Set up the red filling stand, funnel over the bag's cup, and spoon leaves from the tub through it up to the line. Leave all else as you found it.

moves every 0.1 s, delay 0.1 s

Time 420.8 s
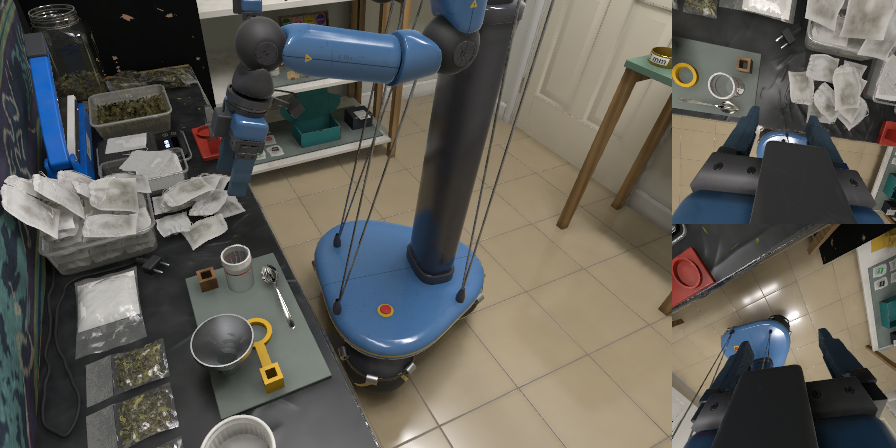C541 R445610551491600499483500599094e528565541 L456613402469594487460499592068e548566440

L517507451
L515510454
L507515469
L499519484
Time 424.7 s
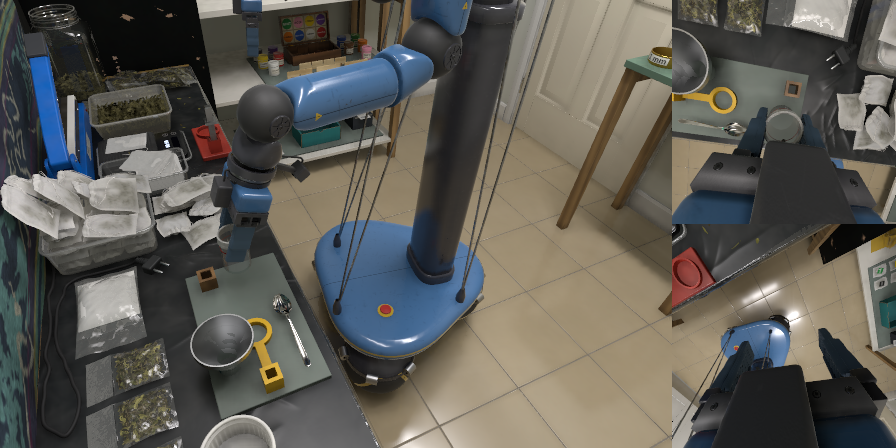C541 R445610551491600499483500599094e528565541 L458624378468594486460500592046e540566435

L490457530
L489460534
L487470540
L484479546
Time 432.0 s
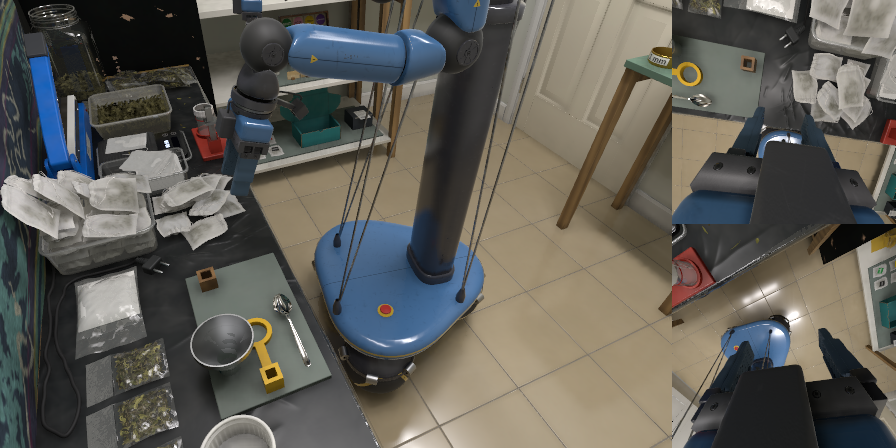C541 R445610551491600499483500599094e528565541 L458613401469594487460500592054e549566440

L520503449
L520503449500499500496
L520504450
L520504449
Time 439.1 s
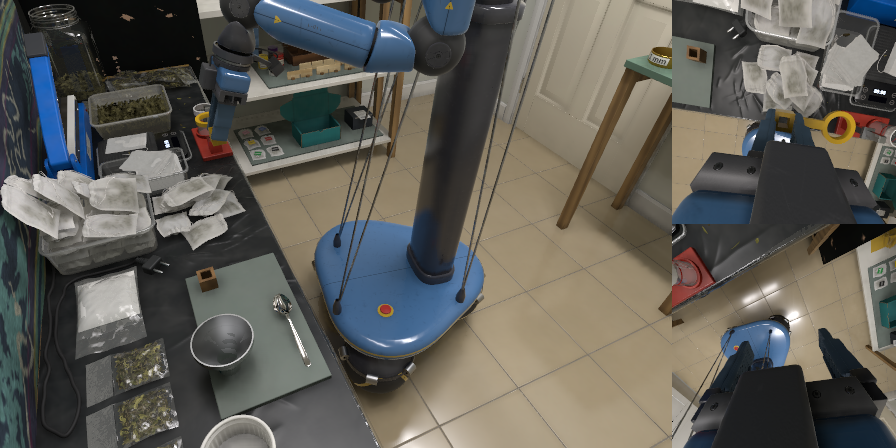C541 R445610551491600499483500599094e528565541 L444607437468594486459500591025e542566438

L482499550
L482499550
L482499549
L482500549
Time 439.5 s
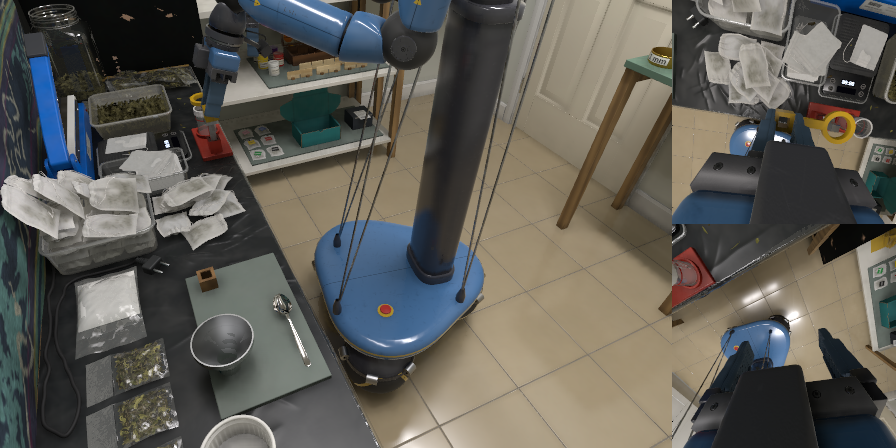C541 R445610551491600499483500599094e528565541 L436607459468594486459500591025e531565442

L484501546
L487504536
L491507524
L495506513
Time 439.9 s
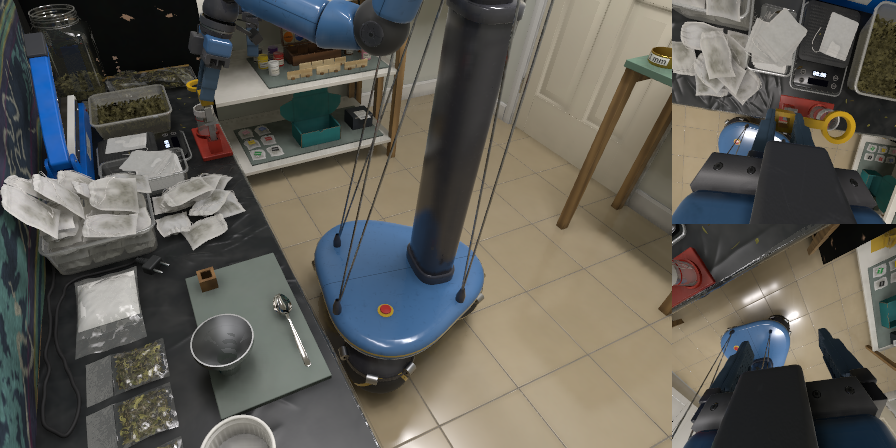C541 R445610551491600499483500599094e528565541 L429608477469594486459500591025e520562450

L498504506
hold
hold
hold
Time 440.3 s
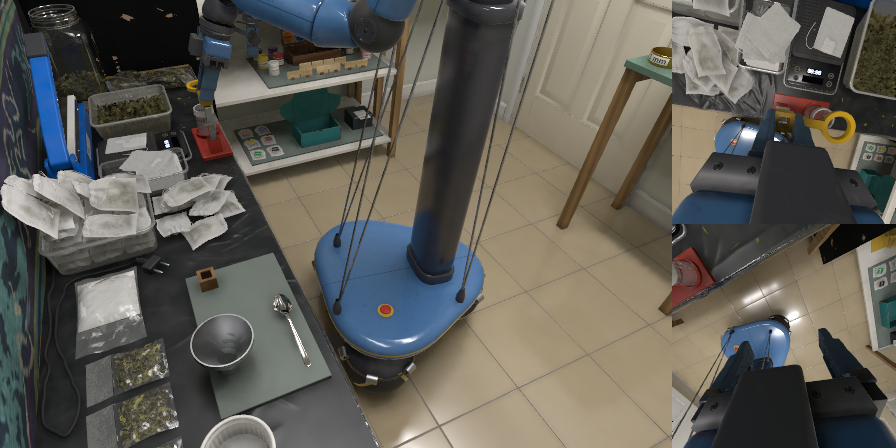C541 R445610551491600499483500599094e528565541 L428610479468594486459500591025e518561451

L501503501
L501506503
L500508503
L500511501
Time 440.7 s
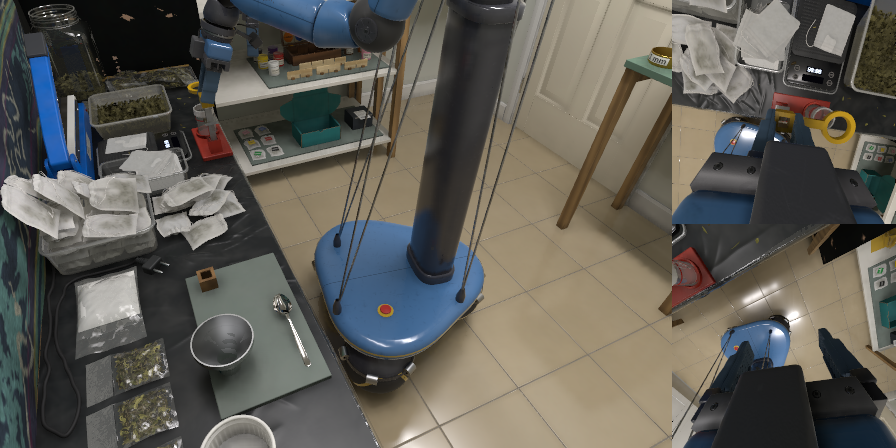C541 R445610551491600499483500599094e528565541 L429612480468594486460500591025e518561451

L500515500
L501519500
L500515500
L500509500
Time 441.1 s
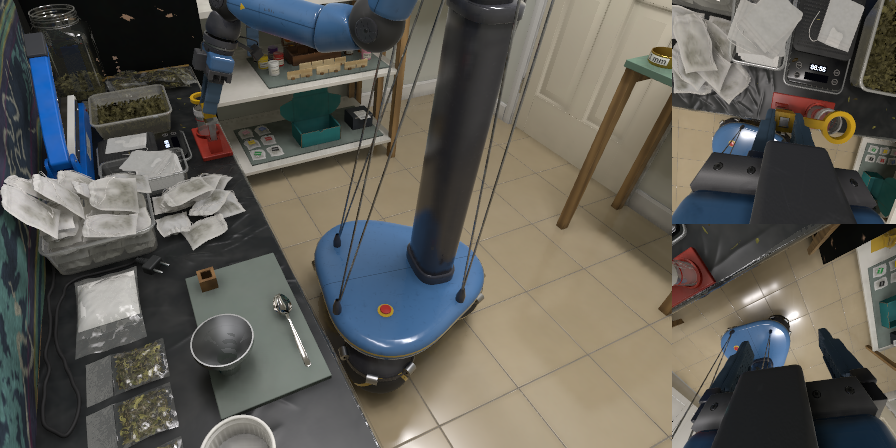C541 R445610551491600499483500599094e528565541 L429619480468594486459500591025e518561452

L500504500
hold
hold
L500500501501500500517
hold
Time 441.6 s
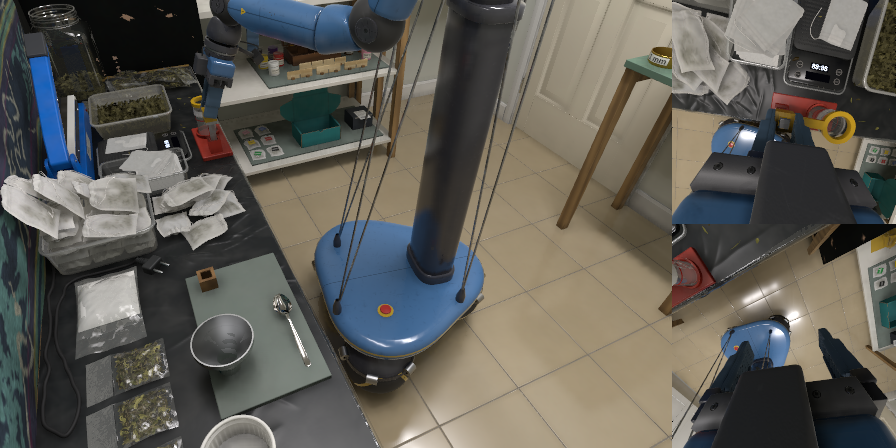C541 R445610551491600499483500599094e528565541 L429620480468594486459500591025e518561452

hold
L500500500500500500500
hold
hold
hold
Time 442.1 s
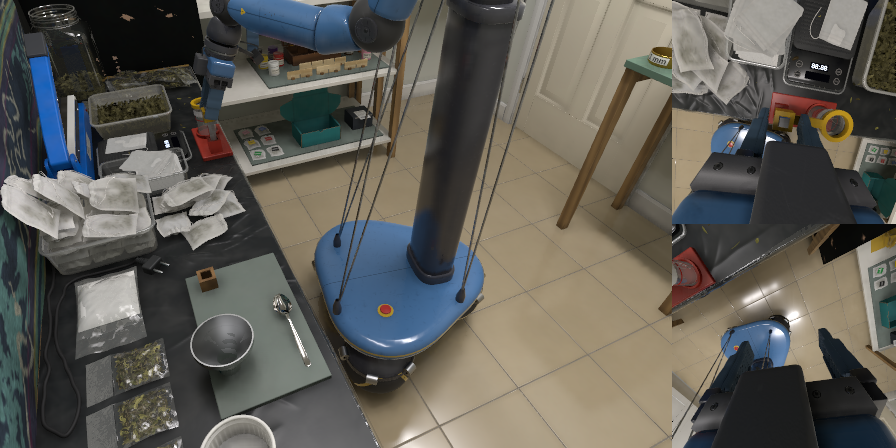C541 R445610551491600499483500599094e528565541 L428620480468594486459500591042e518561451

hold
L500490500
L501479499
L502469494
L504465485500500500505
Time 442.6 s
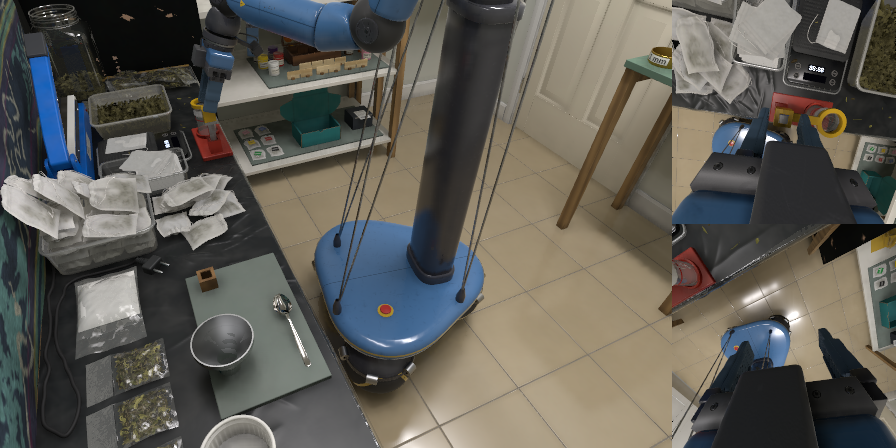C541 R445610551491600499483500599094e528565541 L429614479468594486459499591042e519562451

L508478469
L512495455500500499509
L514503448
L515503447499500500505
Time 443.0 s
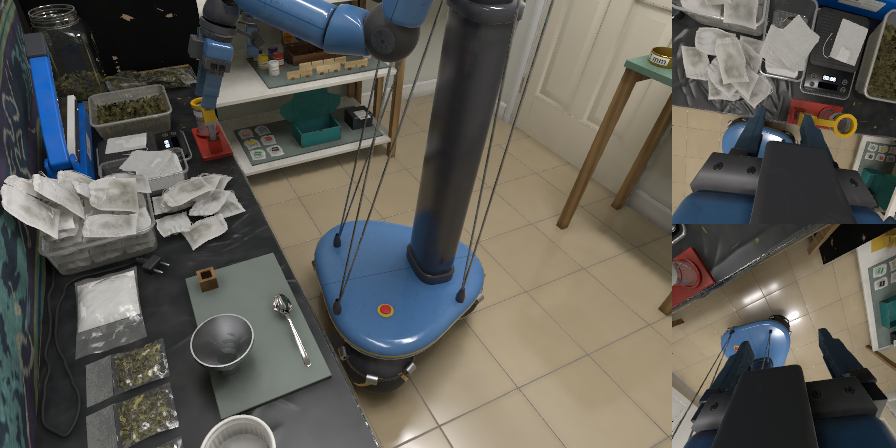C541 R445610551491600499483500599094e528565541 L433607465469594487460499591051e524564446

L515504448
L514504449500500500504
L513503449
L514503449499500500504
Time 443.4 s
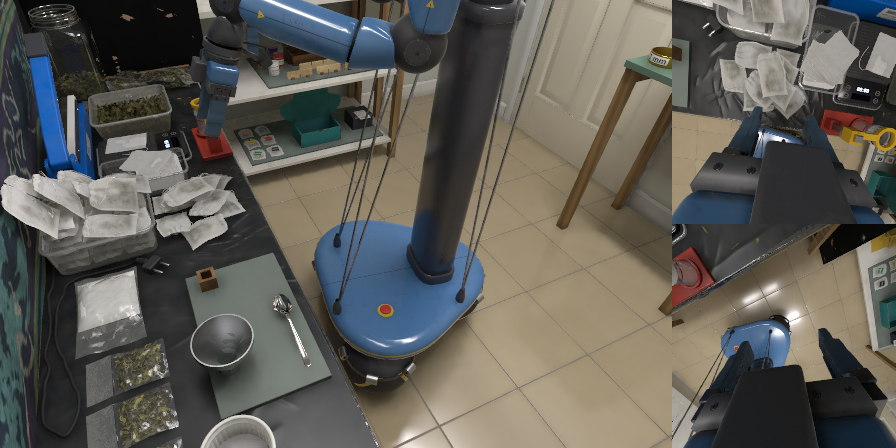C541 R445610551491600499483500599094e528565541 L439608442469594487460499592060e535566440

L514503448
L514504448499499500504
L514503449
L514503449500500500505
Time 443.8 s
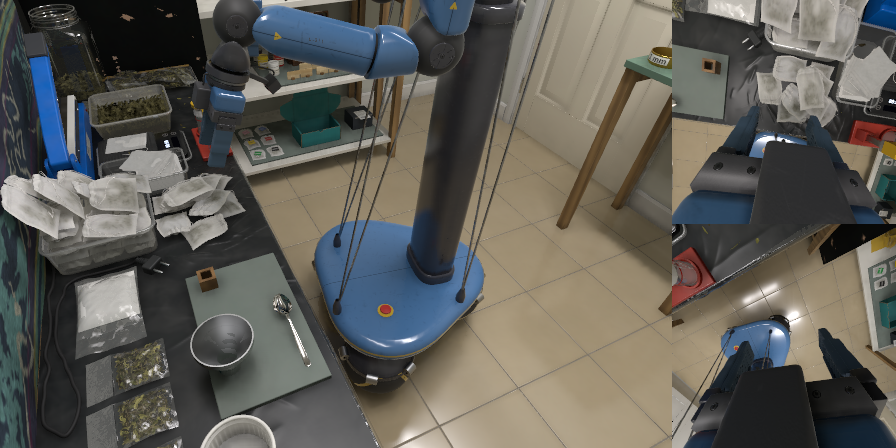C541 R445610551491600499483500599094e528565541 L445610419468594487459499591068e541566438

L514503449
L514504449499500500504
L513504448
L513503448499500499504
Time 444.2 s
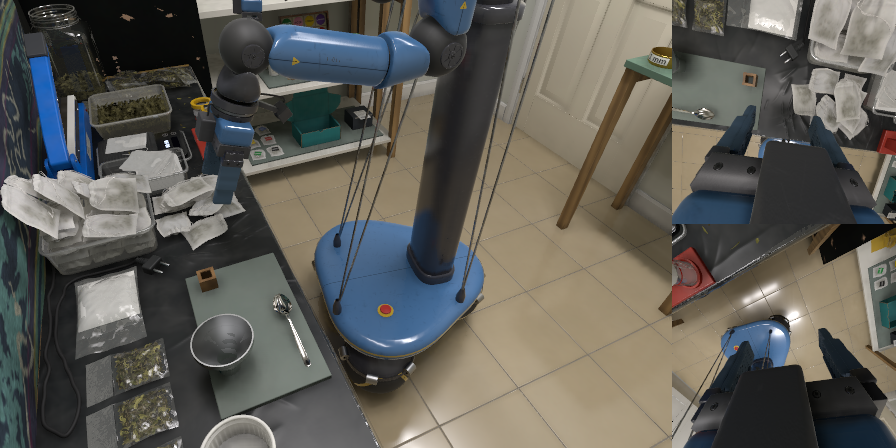C541 R445610551491600499483500599094e528565541 L451612396468594487460499592077e542566437

L514503448
L514503449500499500504
L514503449
L514503449499500500504
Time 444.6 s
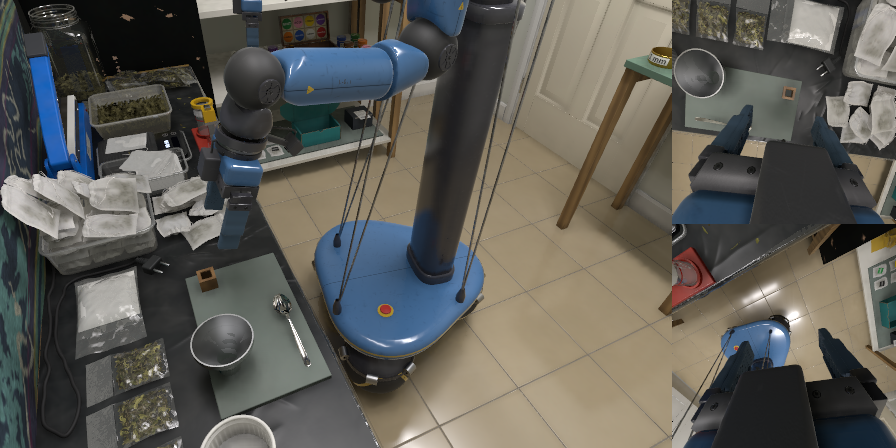C541 R445610551491600499483500599094e528565541 L457613373468594487460499591085e537566433

L514503449
L513503449499500499504
L512505449
L510508453500500500500
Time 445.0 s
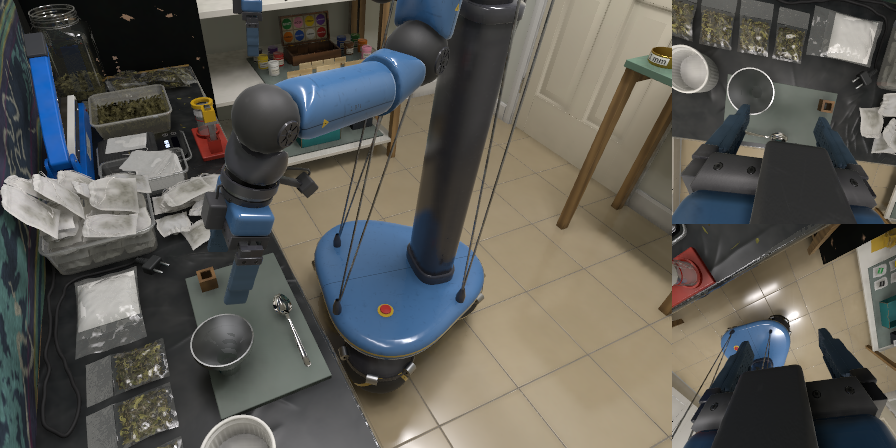C541 R445610551491600499483500599094e528565541 L463615351469594487460500592093e531564423

L505514468
L498518484
L496514495
L497506499
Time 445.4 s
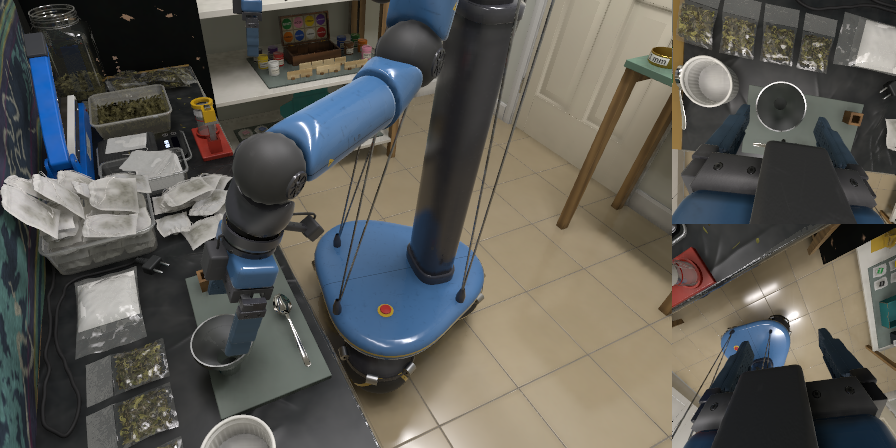C541 R445610551491600499483500599094e528565541 L464621338469594487460499592093e527561413

hold
hold
hold
hold
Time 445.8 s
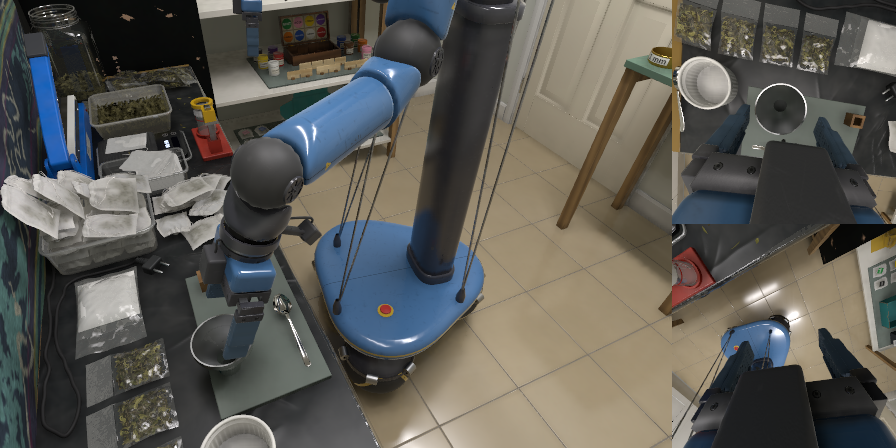C541 R445610551491600499483500599094e528565541 L464622338469594487460500592093e527561412

L499508498
L497515496
L496519495500499500500
L495519496
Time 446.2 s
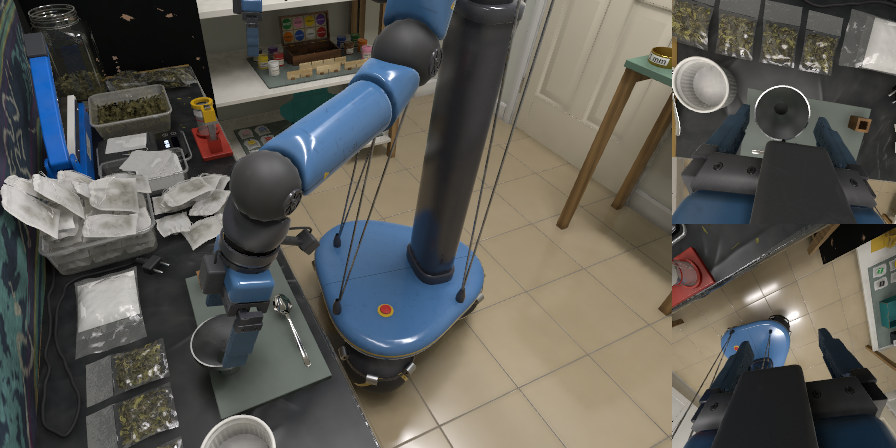C541 R445610551491600499483500599094e528565541 L463626337469594487460500592093e526560411

L495515497
L497509499
L499504500
L500501500
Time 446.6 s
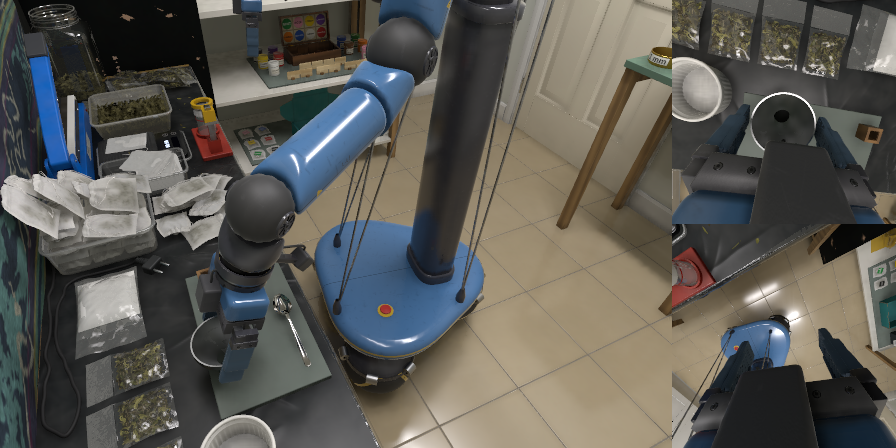C541 R445610551491600499483500599094e528565541 L461632336469594486459500591093e524559408

L500499500
L500499500500500500487
L500500500
hold
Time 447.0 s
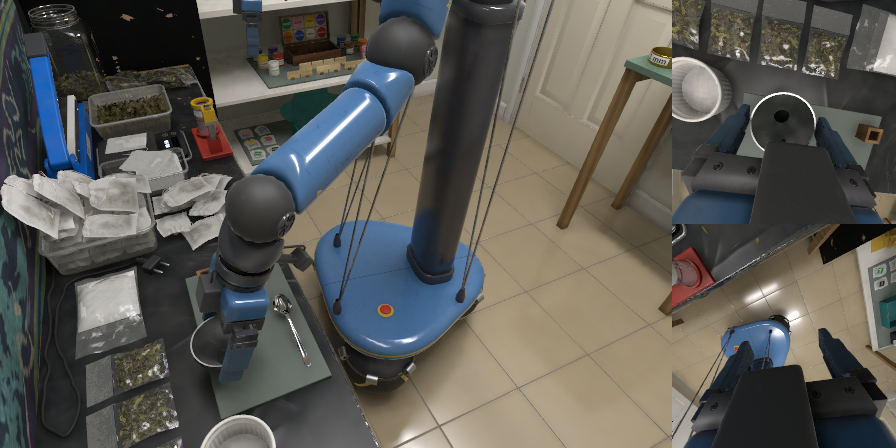C541 R445610551491600499483500599094e528565541 L461632336469594486459500591093e524559408

hold
hold
hold
L500492500
L500484500
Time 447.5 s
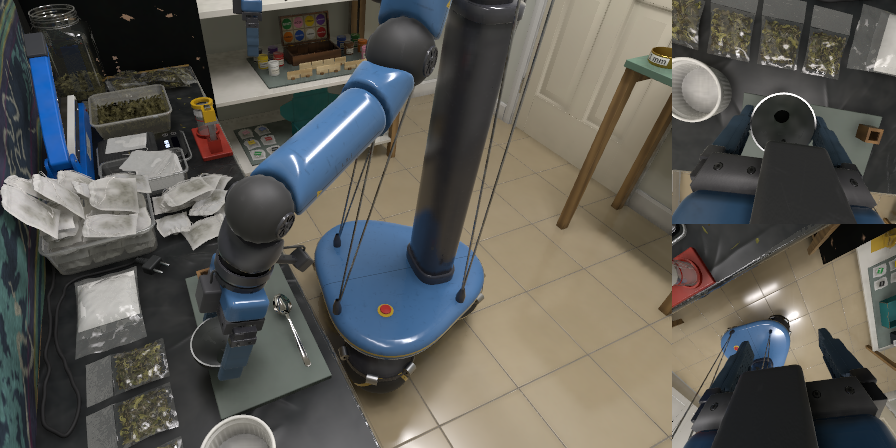C541 R445610551491600499483500599094e528565541 L461632336469594486459500591084e523559408

L500481500
L500483500
L500488500
L500494500
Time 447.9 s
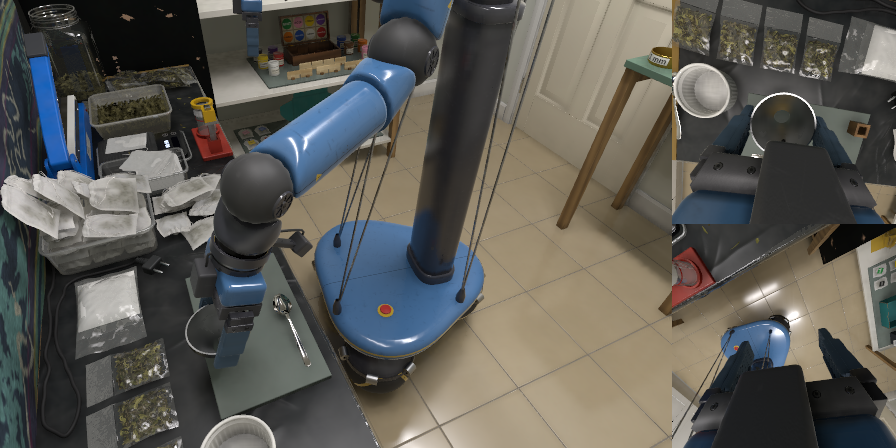C541 R445610551491600499483500599094e528565541 L461625336469594486459500591084e524559409

hold
hold
L499491506
L497481513
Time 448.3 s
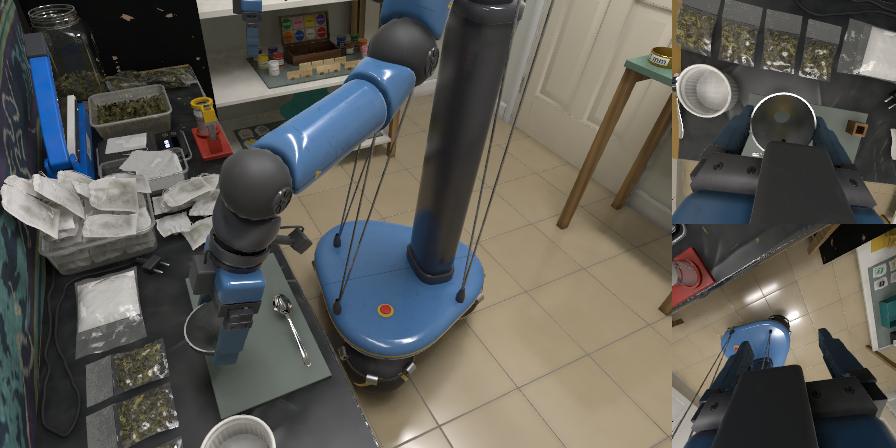C541 R445610551491600499483500599094e528565541 L461623336469594486459500591084e524559409

L495471520
L493462526
L492460532
L491462536
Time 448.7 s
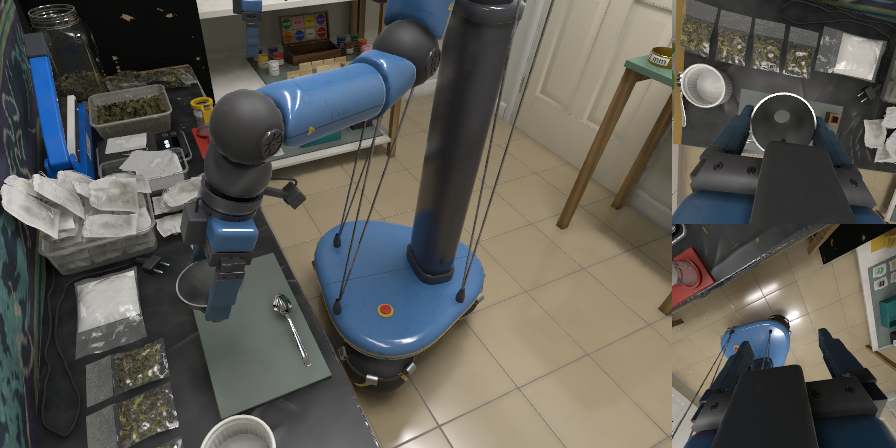C541 R445610551491600499483500599094e528565541 L459609346469594486459500591084e526561415

L489471541
L487482546
L486491550
L486497552
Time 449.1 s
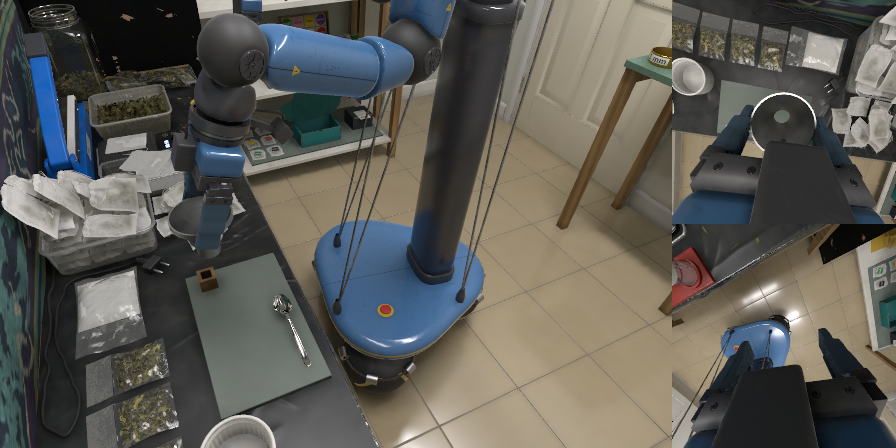C541 R445610551491600499483500599094e528565541 L454598365469594486459500591084e529564424

L487499552
L487500552
L487500552
L486499552
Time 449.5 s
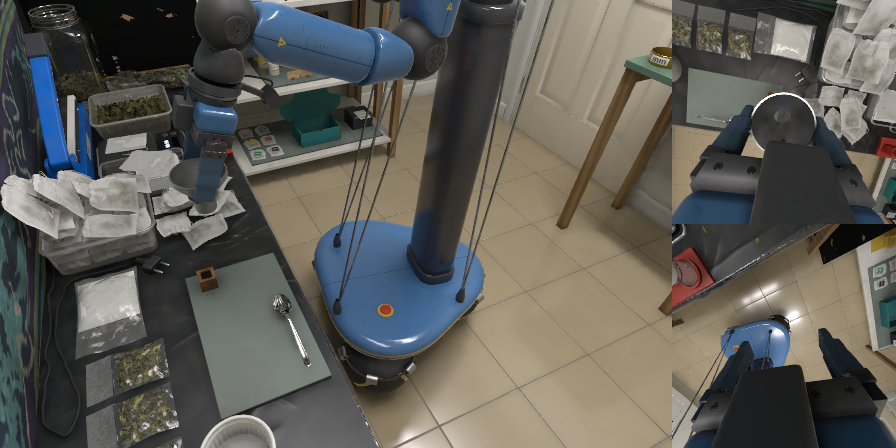C541 R445610551491600499483500599094e528565541 L449598385469594486459500591084e533565432

L486500552
L486500552
L487500552
L487499551
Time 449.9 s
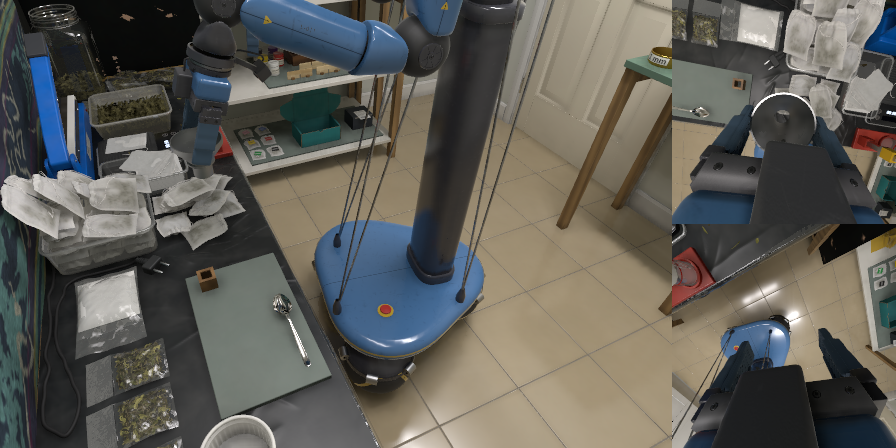C541 R445610551491600499483500599094e528565541 L442598411469594486459500591084e535566436

L486499551
L486499552
L486499552
L486500552
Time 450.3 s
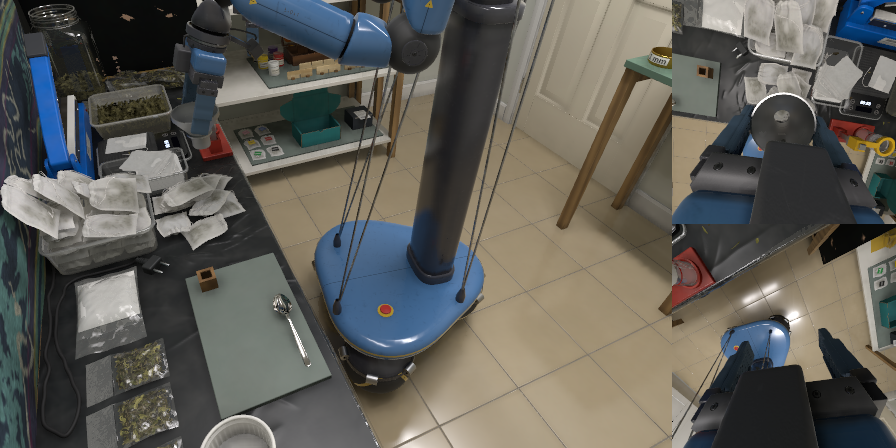C541 R445610551491600499483500599094e528565541 L436598433469594486459500591084e532565438

L486499552
L487499551
L487499551
L487499552
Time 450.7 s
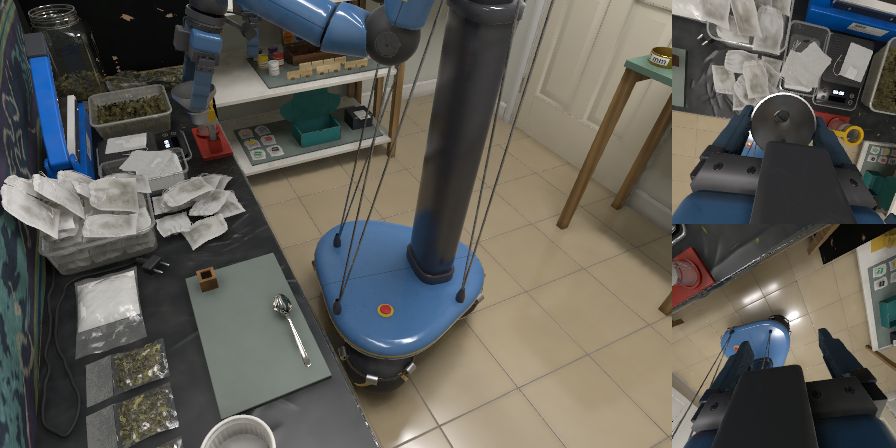C541 R445610551491600499483500599094e528565541 L430598456469594486459500591084e524564443

L486499552
L486499552
L487499552
L487500551
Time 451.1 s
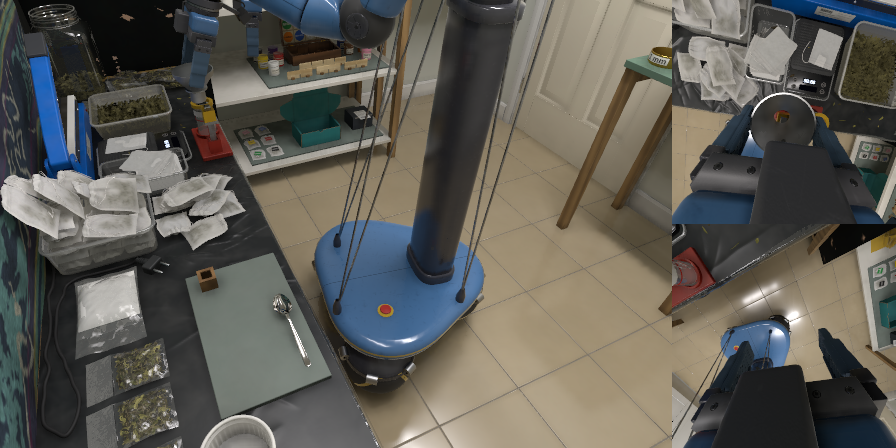C541 R445610551491600499483500599094e528565541 L424598479469594486459500591084e514560452

L487506548
L489512543
L494519526
L498522508
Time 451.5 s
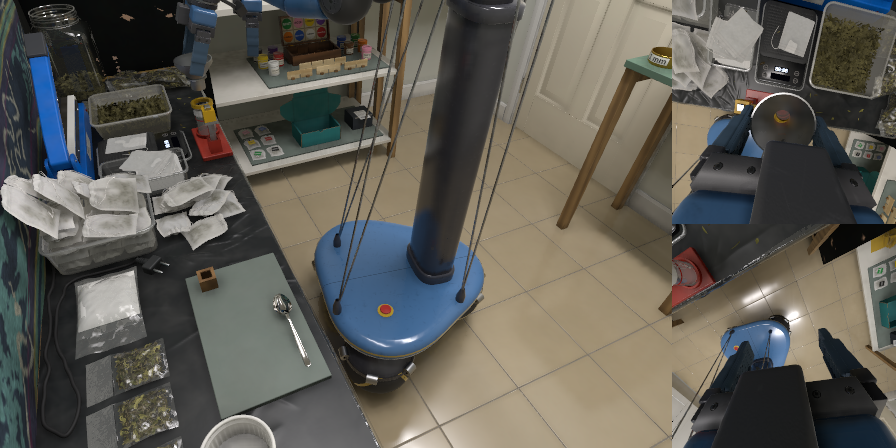C541 R445610551491600499483500599094e528565541 L419601499469594486459500591084e505553463

L500517499
L501508498
L501503499500501500500
hold
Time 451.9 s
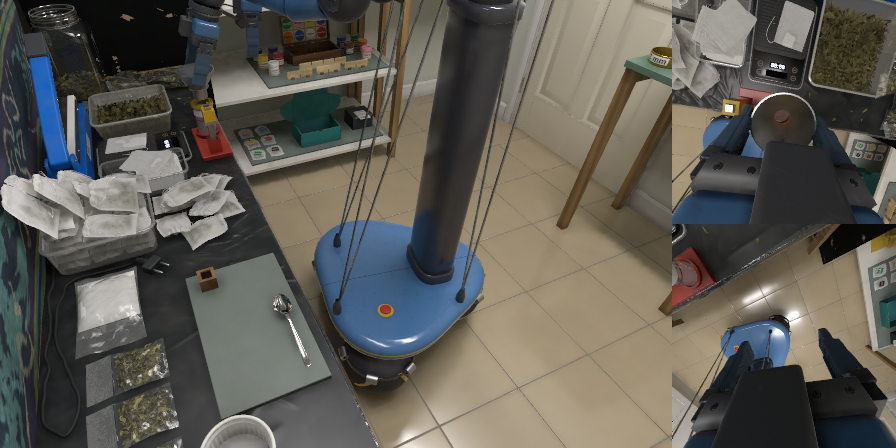C541 R445610551491600499483500599094e528565541 L419608499469594486459500591084e504553464

hold
hold
L500502499
L500506498
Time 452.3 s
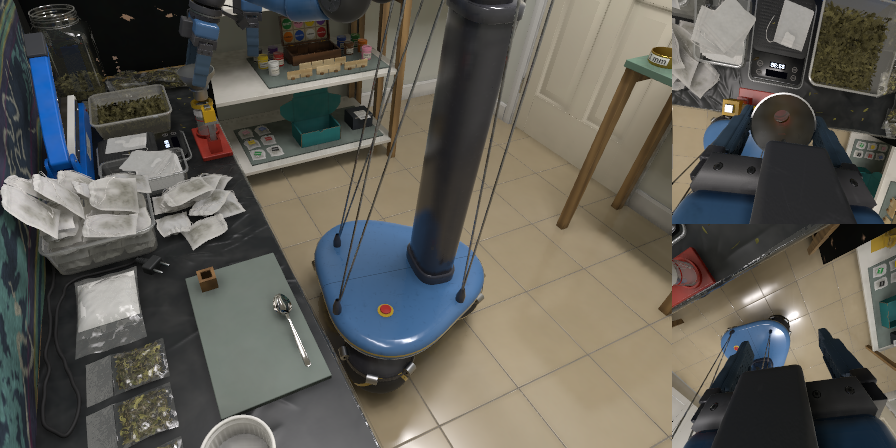C541 R445610551491600499483500599094e528565541 L419608500469594486460500592084e504553464

L500508498
L500509499
L500512500
L500514500
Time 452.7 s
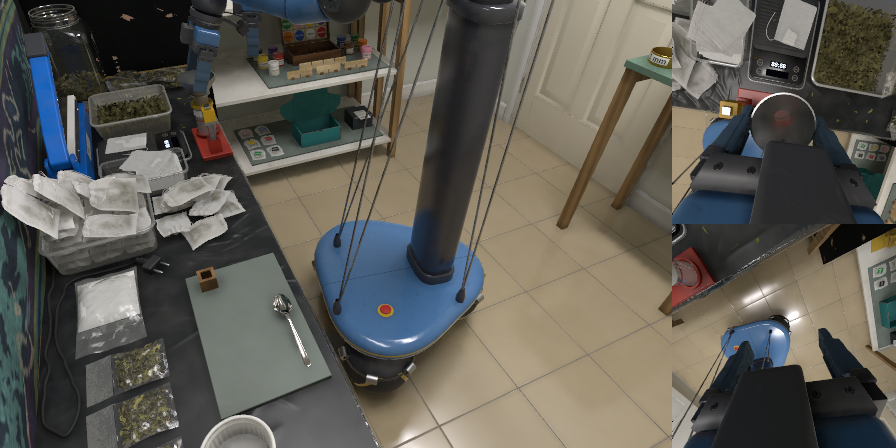C541 R445610551491600499483500599094e528565541 L419612499469594486460500592084e504553464

L500512500
L500507500
L501503500
hold
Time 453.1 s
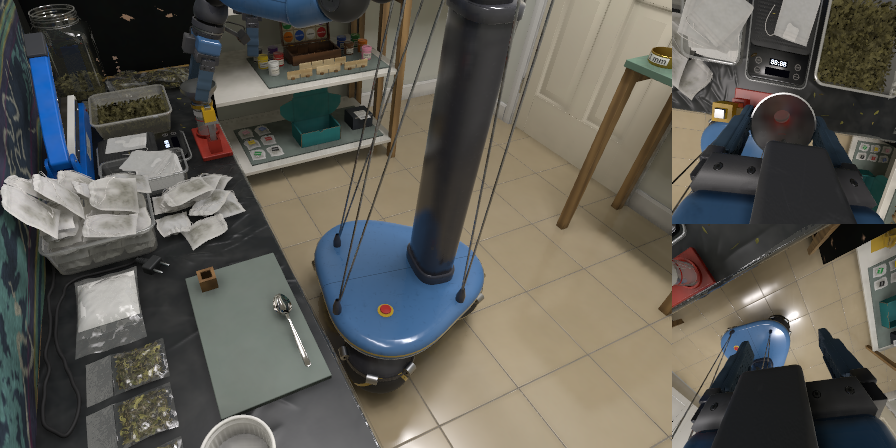C541 R445610551491600499483500599094e528565541 L419616499469594486460500592084e504553464

hold
hold
L500500500500500500511
hold
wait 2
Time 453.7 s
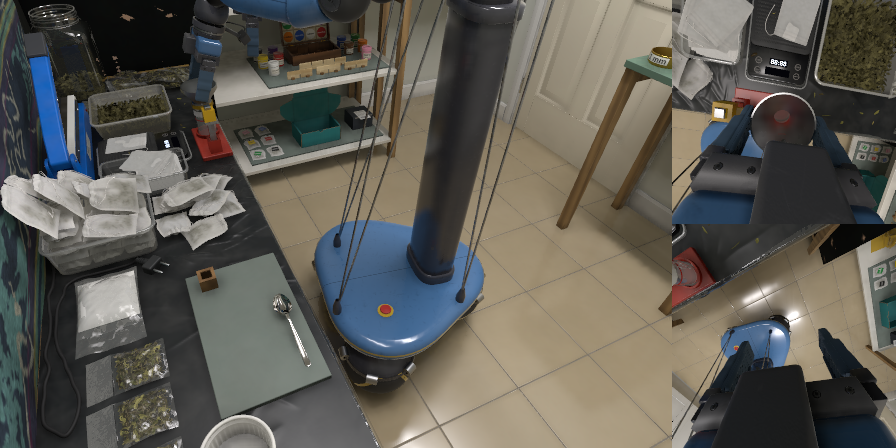C541 R445610551491600499483500599094e528565541 L419616499469594486460500592084e504553464

hold
hold
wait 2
L500490500
L501479498500499500500
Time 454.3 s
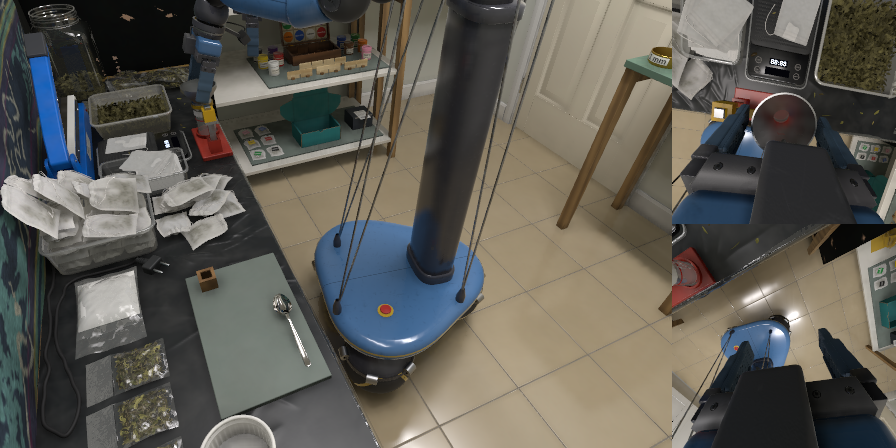C541 R445610551491600499483500599094e528565541 L419616499469594486460500592094e504553464

L504472491501497500500
L508471482503495499494
L514484469505492498500
L520500457507489497490
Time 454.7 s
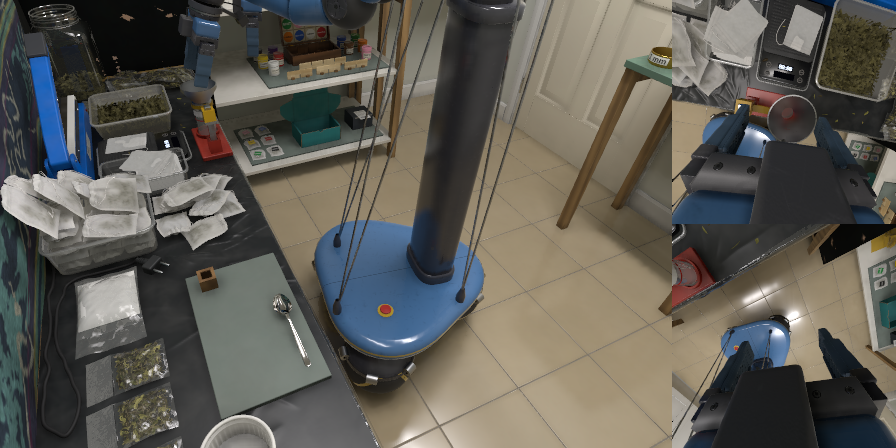C541 R445610551491600499483500599094e528565541 L421604494470595488455497589094e507555461

L522508452508487496500
L522508452508486496486
L521508453508486497500
L521508453508487497496
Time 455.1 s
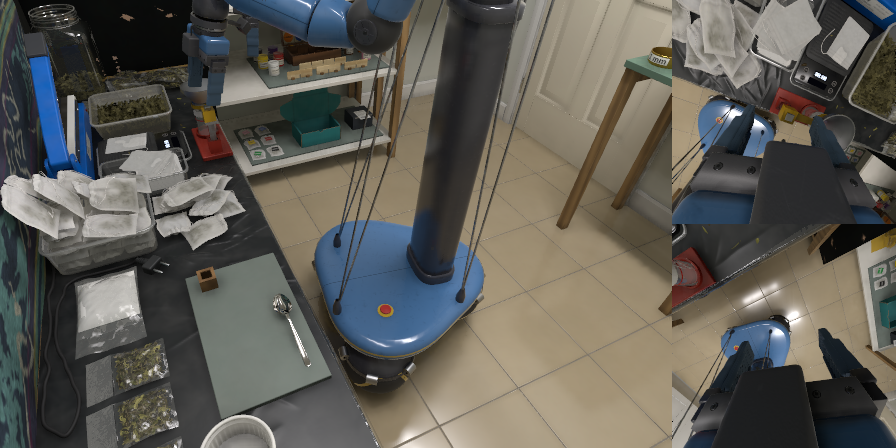C541 R445610551491600499483500599094e528565541 L431607473477597495438490578080e517561449

L522508453508487497500
L522507453508487497496
L521507453507486496500
L521508453507486496496
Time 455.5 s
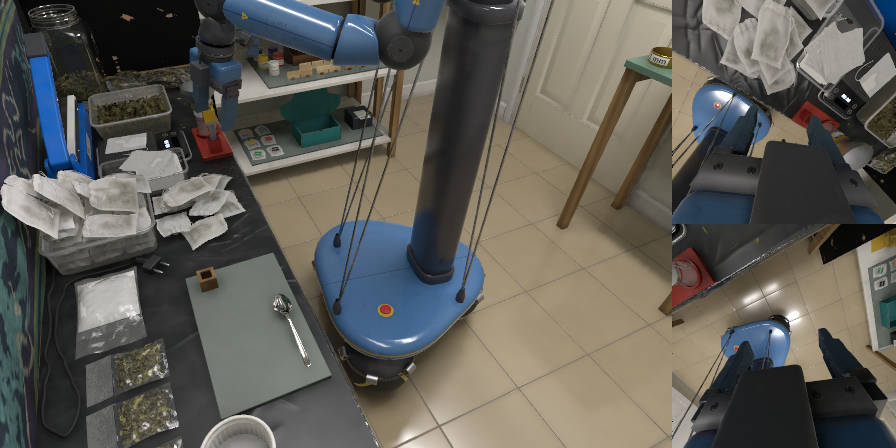C541 R445610551491600499483500599094e528565541 L440611452481598503423484562072e528565441

L521508453508487497500
L521507453508487497496
L521507453507487497500
L521507453507487497496
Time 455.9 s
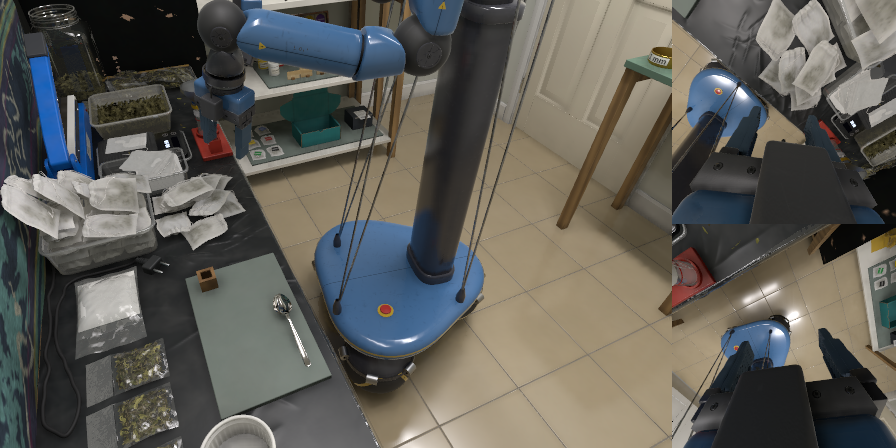C541 R445610551491600499483500599094e528565541 L449614431485598512412481543064e536566437

L521507453508487496500
L521507453508487496496
L520507453507487496500
L520507453507487496496
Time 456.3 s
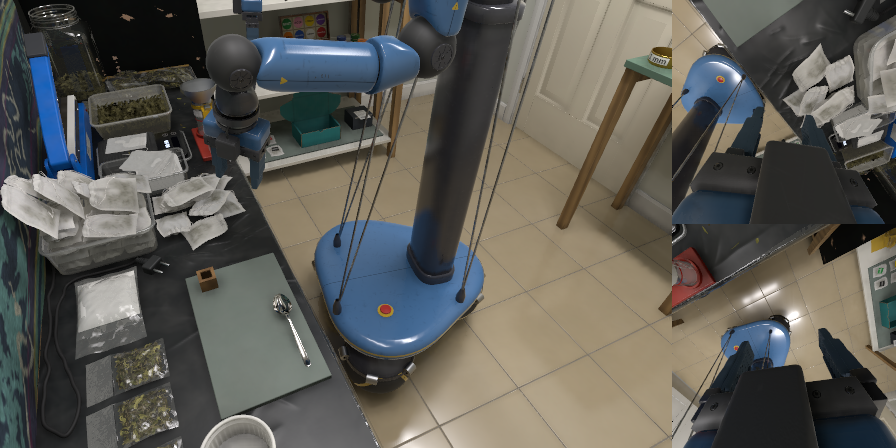C541 R445610551491600499483500599094e528565541 L457617413486597520405481525056e537566435

L520507452507487497500
L520507453507487497496
L520507452508487496500
L520506453508487496496
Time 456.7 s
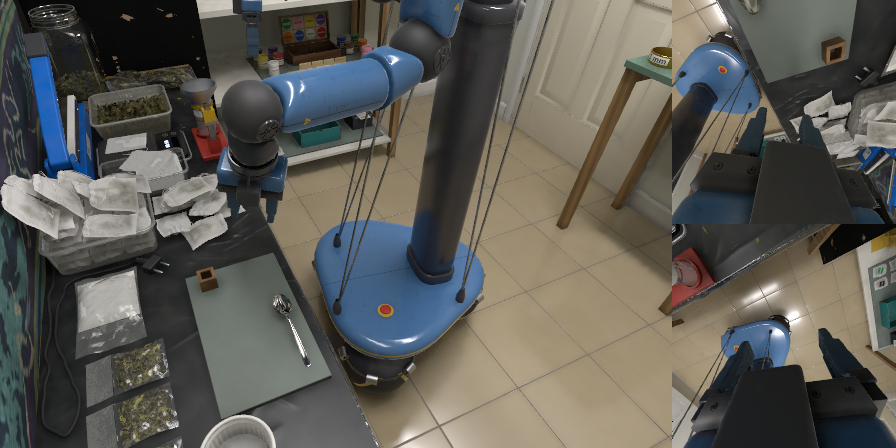C541 R445610551491600499483500599094e528565541 L467620390486594530401485500048e534565429

L520506452507487496500
L520507453507487496496
L520506453507486497500
L520506453507487497496
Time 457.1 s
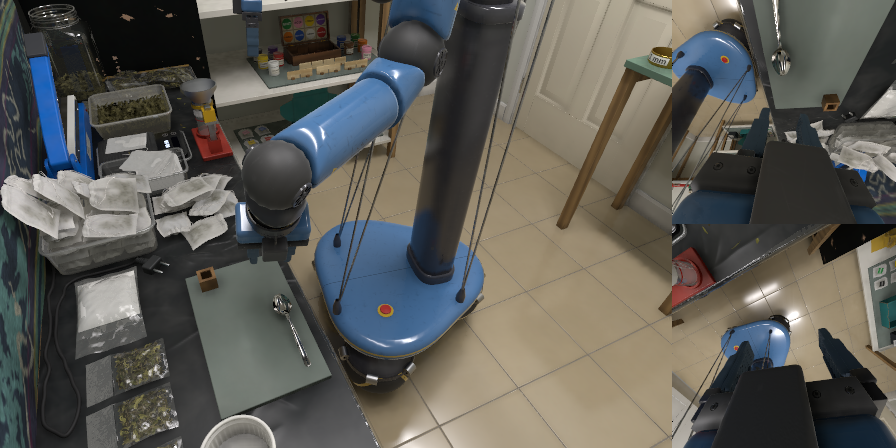C541 R445610551491600499483500599094e528565541 L476623369484591539403492479040e529562415

L519509453507487496500
L517512457507488497500
L511517472504492498500
L506520488502497499500
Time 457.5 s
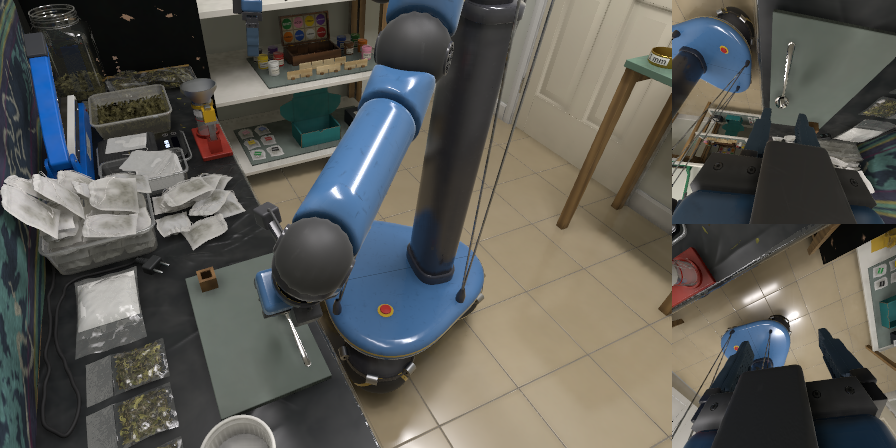C541 R445610551491600499483500599094e528565541 L484628349479587545408499461036e525553395

L502515498
L500507500
L500503501
hold
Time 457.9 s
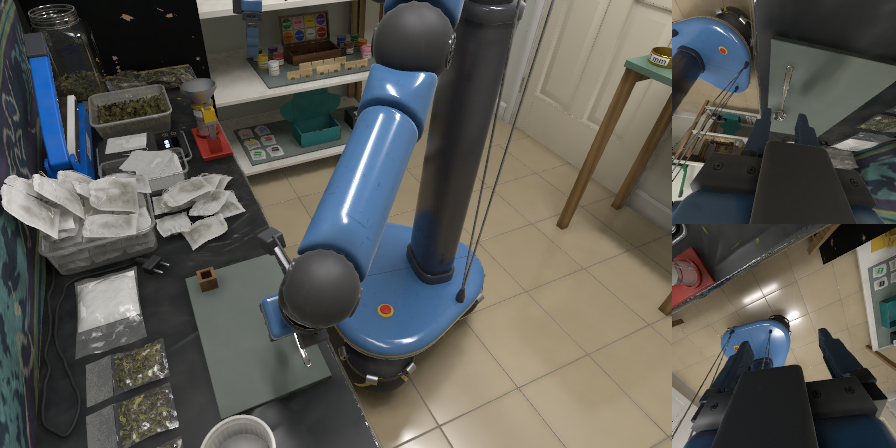C541 R445610551491600499483500599094e528565541 L485633348479586546409500460036e524548388

L500500500
hold
L500501500500500500488
L502506501499499499500
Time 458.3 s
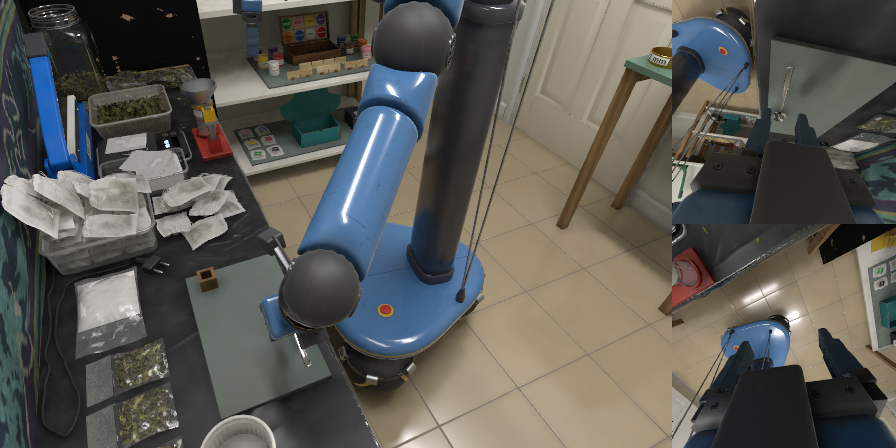C541 R445610551491600499483500599094e528565541 L485634348479586546409500460036e524548388

L503512500499499499486
L502518500
L501518499
L501514499
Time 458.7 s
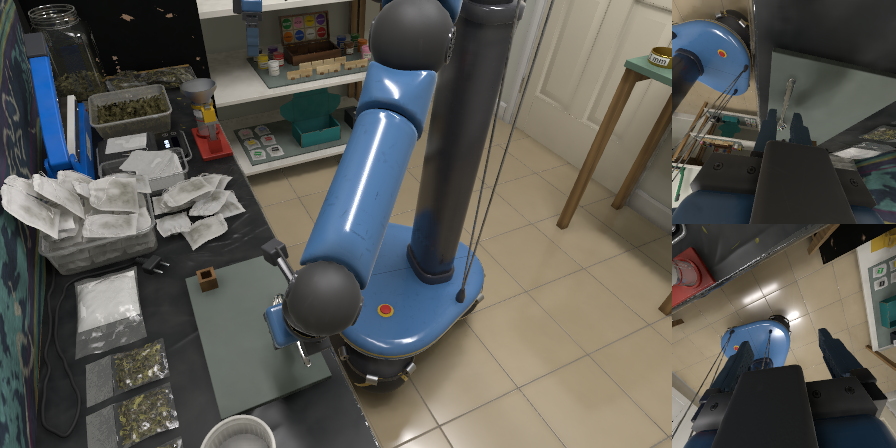C541 R445610551491600499483500599094e528565541 L486640348480587546409500459022e523545384

L501507500e492478479
Le496488490
hold
hold
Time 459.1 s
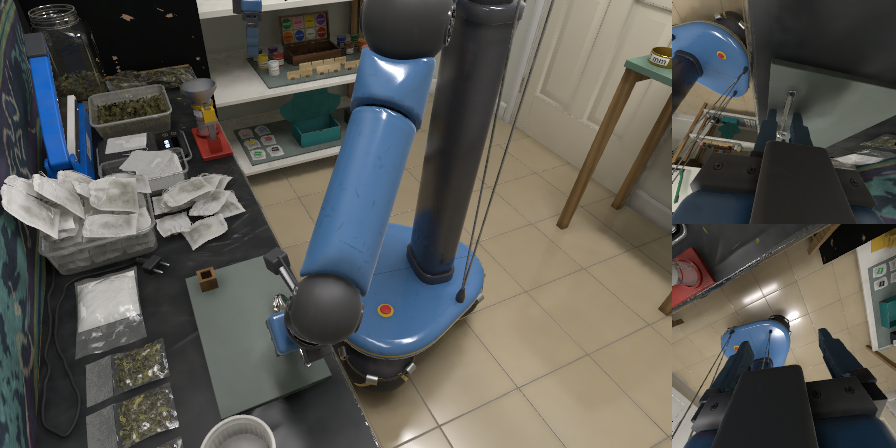C541 R445610551491600499483500599094e528565541 L486642348480587545409500459022e519537376

L500500501500500500478
hold
Le501505503
hold
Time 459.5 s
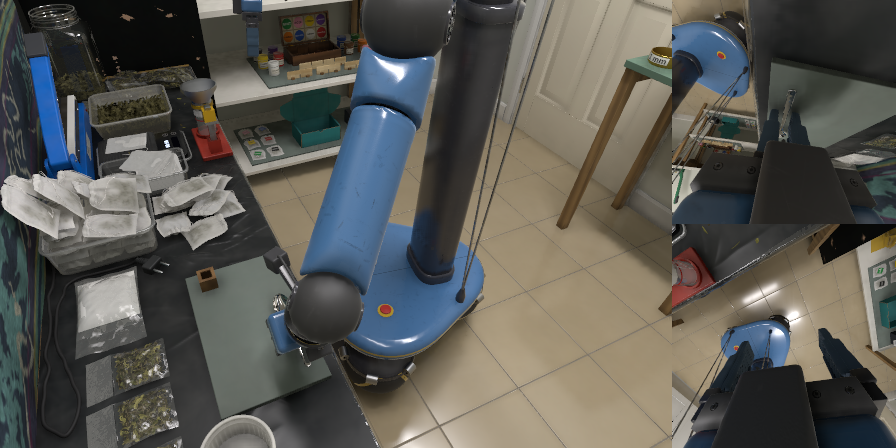C541 R445610551491600499483500599094e528565541 L486642348480587545409500459010e519537376

hold
hold
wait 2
L500495499
L500488499
